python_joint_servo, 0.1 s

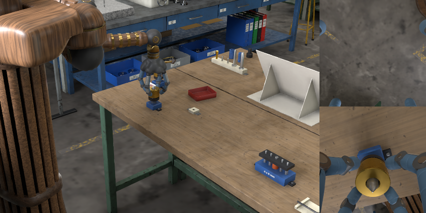R joints -60 75 93 93 -75 -88 135, 702 -82 103, -1 0 -100, -98 -19 1, 66, tips 0 -43 178, 42 0 178, 1 43 179, -43 0 178. L joints -12 88 82 126 -85 -102 -46, 446 578 291, 15 -1 -99, -39 -92 -5, 195, tips 0 110 179, 110 0 179, 0 -110 179, -110 0 179. Torso joints 399. Base. Camera -986 -1338 1094, 72 52 -46, 58 -81 0
right.servo_j([-1.045, 1.314, 1.615, 1.623, -1.315, -1.541, 2.362])
right.gripper.move(0.066)
right.move_thumb(0.000, -0.043, 0.178)
right.move_index(0.042, 0.000, 0.178)
right.move_middle(0.001, 0.043, 0.179)
right.move_ring(-0.043, 0.000, 0.178)
left.servo_j([-0.206, 1.535, 1.433, 2.198, -1.482, -1.777, -0.808])
left.gripper.move(0.195)
left.move_thumb(0.000, 0.110, 0.179)
left.move_index(0.110, 0.000, 0.179)
left.move_middle(0.000, -0.110, 0.179)
left.move_ring(-0.110, 0.000, 0.179)
torso.move(0.399)
base.move(0.000, 0.000, 0.000)

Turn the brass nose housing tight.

right.servo_j([-1.048, 1.280, 1.583, 1.629, -1.276, -1.570, 1.952])
right.move_thumb(0.000, -0.042, 0.178)
right.move_index(0.043, 0.000, 0.178)
right.move_middle(0.001, 0.042, 0.179)
right.move_ring(-0.042, 0.000, 0.178)
